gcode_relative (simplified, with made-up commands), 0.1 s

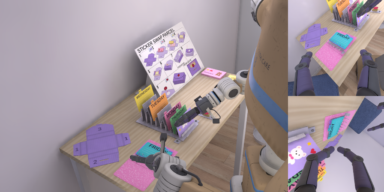R 330 -185 105, 82 31 -47, 14 70 70, 6, tips 0 -12 146, 0 11 147. L 405 17 121, 27 -75 -60, -96 -18 -21, 126, tips 0 75 146, 0 -74 147. Base. Camera 293 706 820, 15 -83 -54, -99 -11 -10

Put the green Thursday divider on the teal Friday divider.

T1 G91 G1 X-1.9 Y-6.6 Z4.4 A-2.2 B-0.8 C3.4 S6.6
T2 G91 G1 X0.1 Y-0.4 Z0.0
